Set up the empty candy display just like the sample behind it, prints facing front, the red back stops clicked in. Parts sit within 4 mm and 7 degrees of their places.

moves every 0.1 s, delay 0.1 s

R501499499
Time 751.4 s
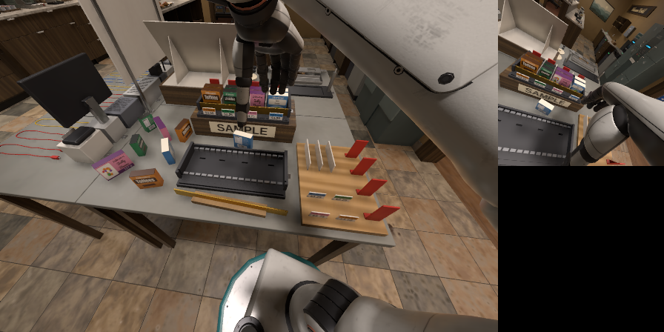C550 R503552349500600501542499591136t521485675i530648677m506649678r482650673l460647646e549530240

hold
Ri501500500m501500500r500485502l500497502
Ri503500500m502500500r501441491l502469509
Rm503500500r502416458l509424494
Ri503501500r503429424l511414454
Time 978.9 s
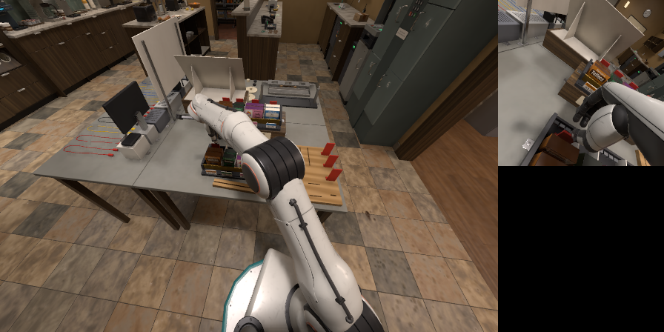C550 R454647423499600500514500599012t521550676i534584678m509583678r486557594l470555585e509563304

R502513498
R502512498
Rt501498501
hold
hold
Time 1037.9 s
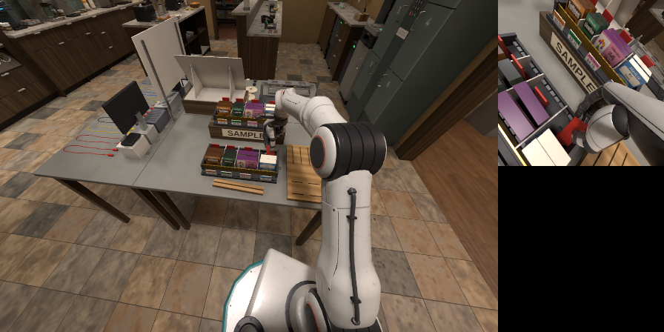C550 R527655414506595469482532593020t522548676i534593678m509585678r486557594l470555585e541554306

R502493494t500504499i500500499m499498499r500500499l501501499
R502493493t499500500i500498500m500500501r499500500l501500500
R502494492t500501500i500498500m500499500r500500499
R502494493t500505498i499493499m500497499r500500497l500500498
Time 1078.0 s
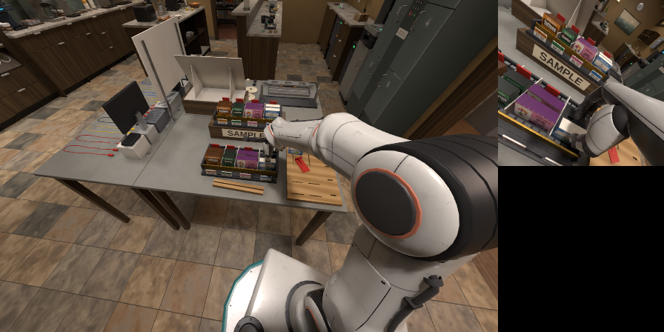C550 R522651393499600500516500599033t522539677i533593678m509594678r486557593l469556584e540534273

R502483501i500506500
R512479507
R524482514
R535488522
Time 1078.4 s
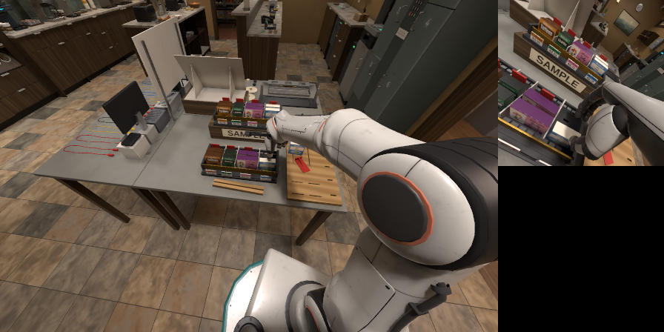C550 R527643397499600500516500599044t521534677i533599678m509599678r486557593l469556584e541534272

R542495527
R545500528
R545501528501500499500
R545503528
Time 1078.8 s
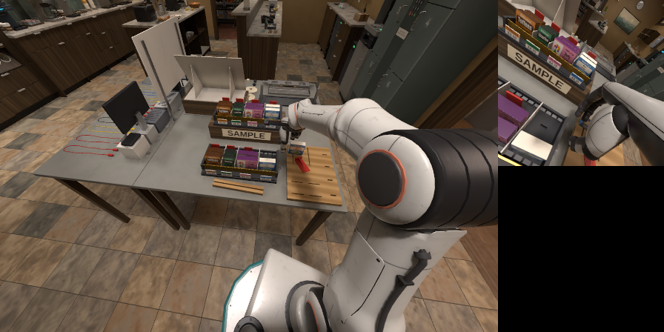C550 R545643409499600499515501599045t521533677i533599678m509599678r486557593l469556584e545537281

R544504527
R540506524
R534506520502499499500
R524508514
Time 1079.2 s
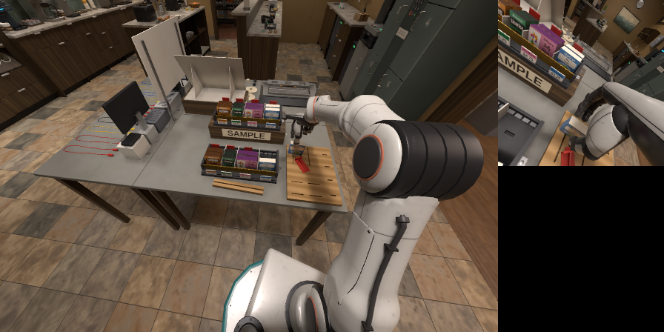C550 R562646420500600499514501599045t521534677i533599678m509599678r486557593l469556584e551543292

R515508508
R508505503
hold
R500499499
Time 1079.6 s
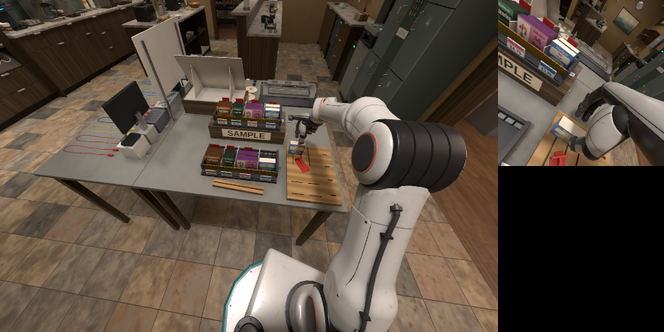C550 R566648422500600500514500599045t521534677i533599678m509600678r486557593l469556584e553545294

hold
hold
hold
R499504500500503500500
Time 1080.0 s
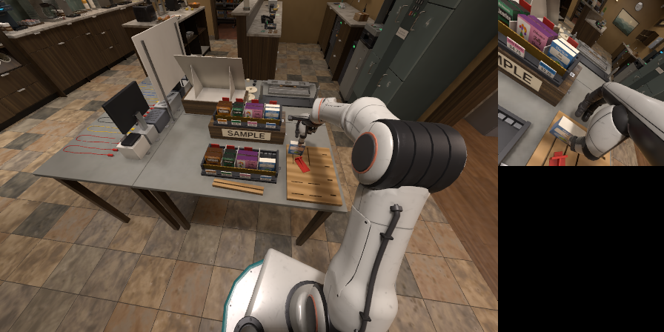C550 R566648423500600501514499599045t521534677i533599678m509600678r486557593l469556584e553545294

R499509500499505500500
R499515500499504500500
R501516499
R501514498
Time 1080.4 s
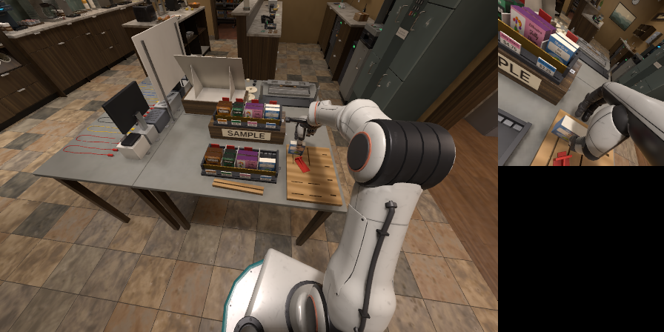C550 R566654423500600499519501598045t521534677i533599678m509600678r486557593l469556584e552547297

R501509499
R500504499
hold
hold
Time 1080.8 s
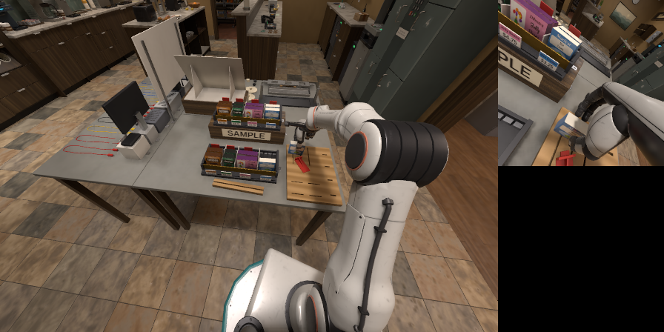C550 R566657423500600500519500598045t521534677i533599678m509600678r486557593l469556584e552547298

R501498499
Rt500505500i500498500m500497500
Rt500507500i500496500m500495500
Rt500507500i500496500
Rt500506500i500496500m500495500
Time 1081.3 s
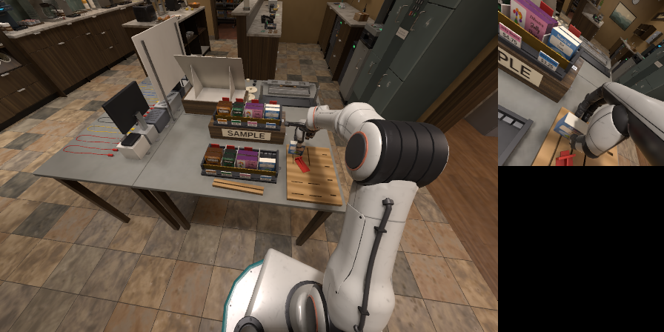C550 R566657423500600500520500598035t522540677i533596678m509595678r486557593l469556584e552547298

Rt500505500i500496500m500495500
Rt500504500i500496500m500495500
Rt500505500i500496500m500495500
Rt500500499i500496500m499500500
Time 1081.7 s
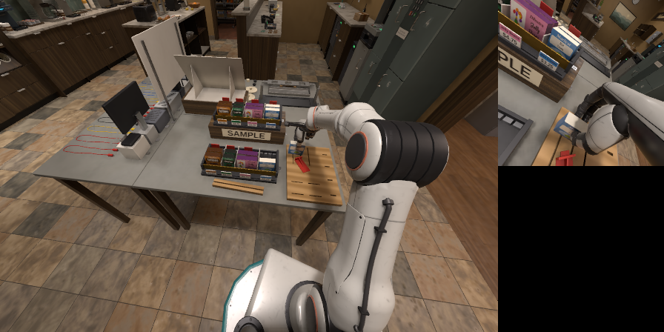C550 R566657423500600500519500598026t522544677i533591678m509590678r486557593l469556584e552547298

Ri500496500
Rt500503499i500500499m500498499
Rt500512498i500498499m500494498r500500498l501500499
Rt501519495i499495498m500491497r500500496l501501496
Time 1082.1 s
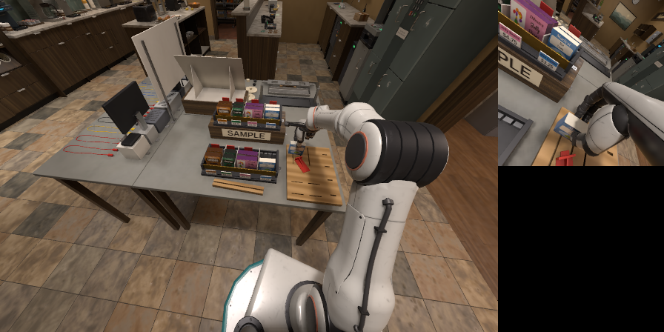C550 R566657423500600500519500598025t522544677i534590678m509590678r486557593l469556584e552547298

Rt502522494i499491498m499490497r500500496
Rm499489496r500500496l501501496
Rt501519494i499490497r500500496l501501497
Rr500501496l501501497
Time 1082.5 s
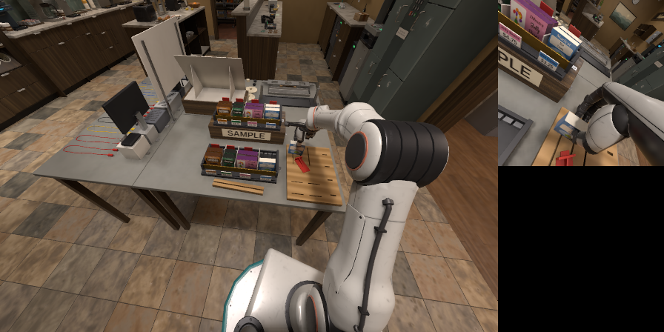C550 R566657423500600500519500598022t522546676i534590678m509590678r486557588l470557579e552547298

Rr500501496l500501497
R500497499
R500492499r500501496l500501497
R498485499
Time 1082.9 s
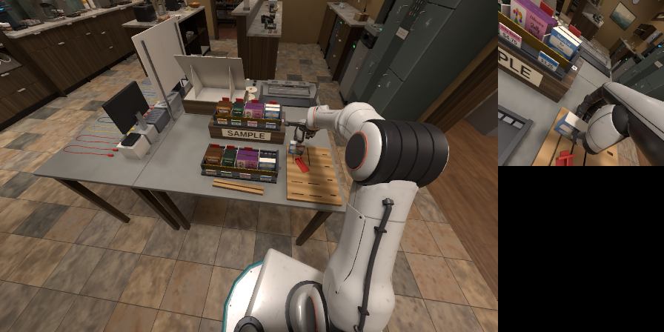C550 R566656423500600500520500598022t522546676i534590677m509589678r486558584l469558576e552547297

R490478495499500500500r500501496l500501497
R480476491497499501500
R469477487495498501500r499502498
R462479485494498501500
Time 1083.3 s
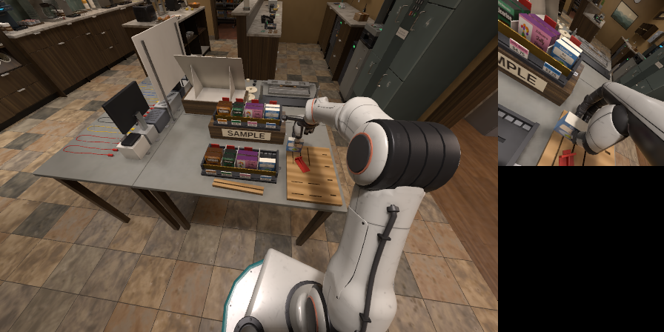C550 R558647420499600496518504598022t522546676i534590677m509590678r486559580l469559573e549544293

R458482483493498501500
R457484483493497502500
R458485483493497502500
R460486483493497501500
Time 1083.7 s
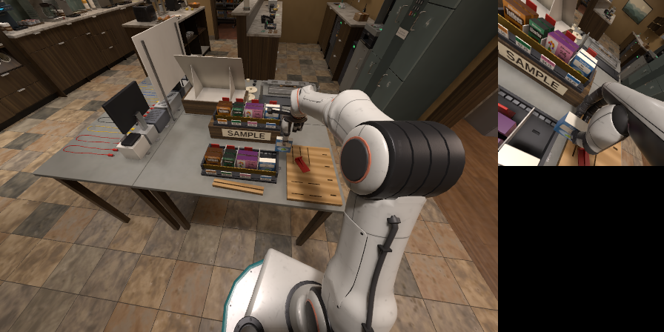C550 R540640412498599487515513598022t522546676i534590677m509589678r485560580l469559573e544541289

R463488485493498501500
R468489487494498502500
R477492490495498502500
R484493492
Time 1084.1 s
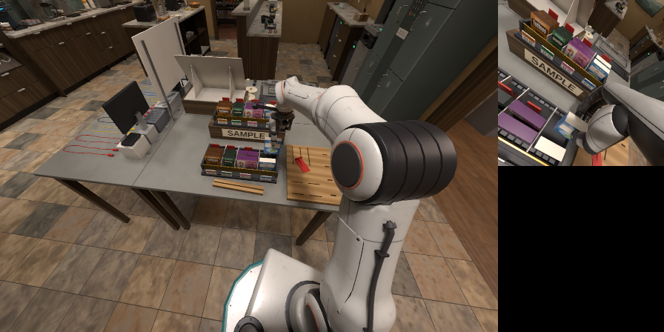C550 R526636407497598479512521597022t522546676i534590677m509590678r485560580l469559573e540541288

R491496495
R497498498499500500500
hold
hold
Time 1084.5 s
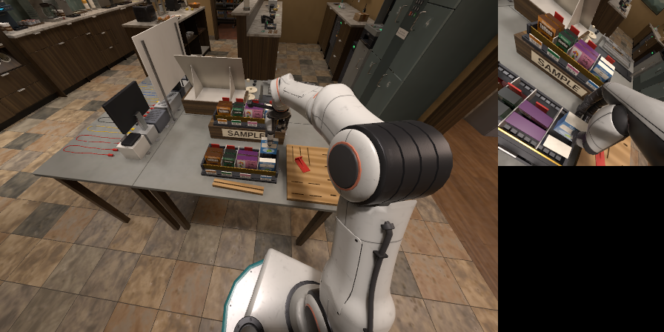C550 R523635406497597477512523597022t522546676i534590677m509590678r485560580l469559573e540541288

R501504498
R501510499
R501519499
R501525499
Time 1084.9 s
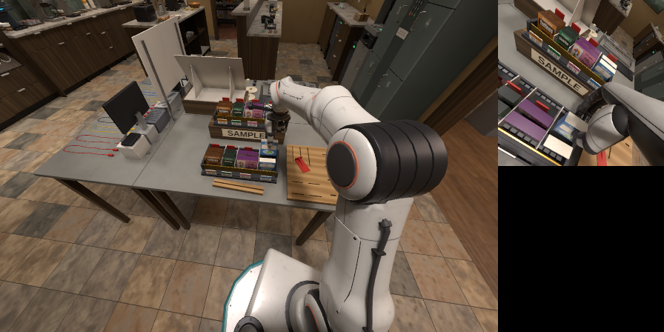C550 R524640406497597477511523597022t522546676i534590677m509590678r485560580l469559573e540542289

R501528498
R500527498
R500524498
R500521498
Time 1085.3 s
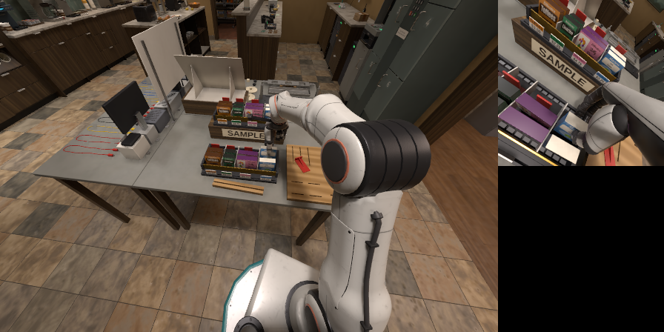C550 R524652406497597477511523597022t522546676i534590677m509590678r485560580l469559573e539544293

R501515499
R501510499
hold
R500501499
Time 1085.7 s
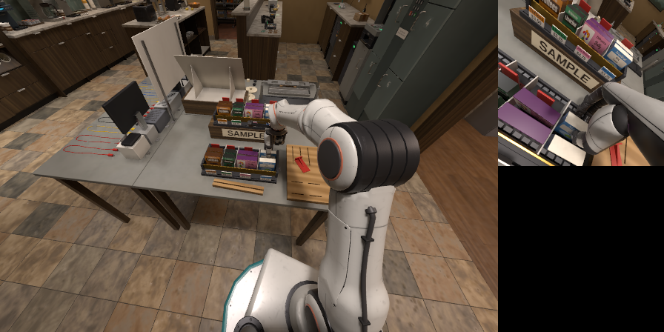C550 R524658406497597477511523597022t522546676i534590677m509589678r485560580l469559573e539545294

R500498499
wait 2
R501500499
hold
R500500499
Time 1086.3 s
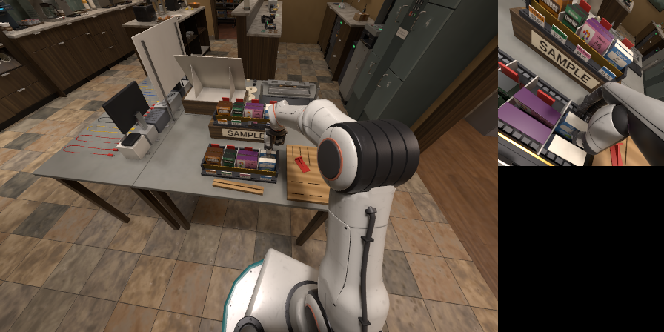C550 R524658406497597477511523597022t522546676i534589677m509589678r485560580l469559573e539545295

R500499499
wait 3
Rt502519494m500489495r500501499l500500499
hold
Rt501512497i499495498m500493497
Rt500502500i500499500m499499500r500499500l500500501
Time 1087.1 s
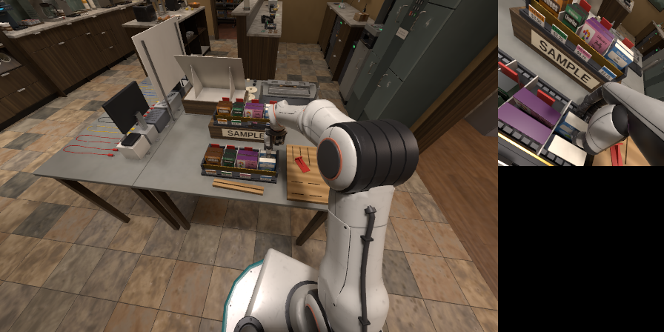C550 R524658406497597477511523597022t522546677i534589677m509589677r486561579l468559572e539545295

Rt500499500i500501500m499501500
Ri500502500m500502500
Rt500499499i500502500m500502500l501500500
Rt500498499i500503500m500503500
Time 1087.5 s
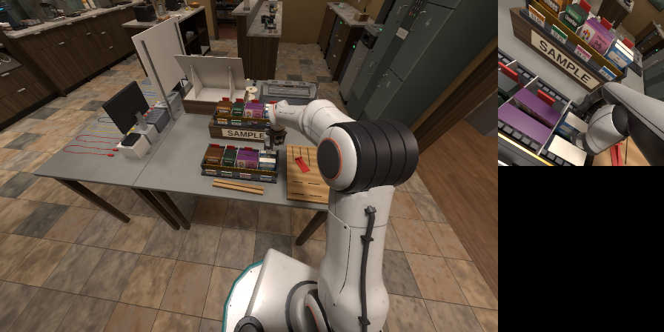C550 R524658406497597477511523597027t522543677i534592677m509592678r486560580l468559573e539545295

R501499498t500496500i500504500m500504500
Rt500496500i500503500m500503500r500500502l501499501
Rt500497500i500501500r500500504l501498503
Rt500498500i500499500r500499502
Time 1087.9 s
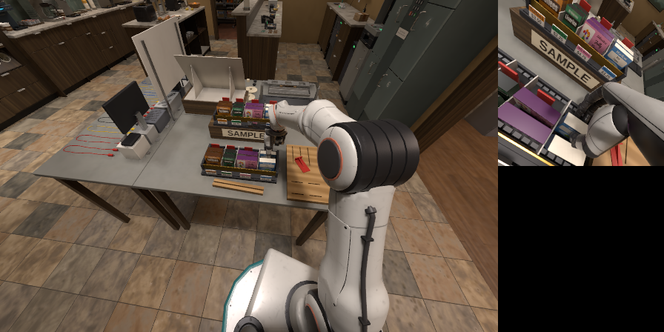C550 R524658406497597477511523597034t522539676i534595677m508595678r486560581l469558574e539545295

R500498499r500499503
R500494499l501500501
R500491499
R501490499
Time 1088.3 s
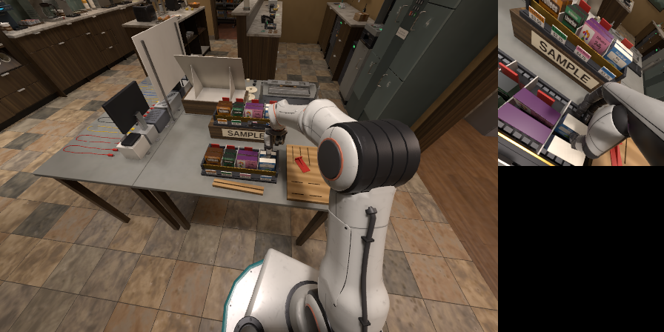C550 R524656406497597477512523597035t522538676i534594677m508595678r486559584l469557576e539545294

R501490499
R500487499
R500487499
Rr500499503l500499502
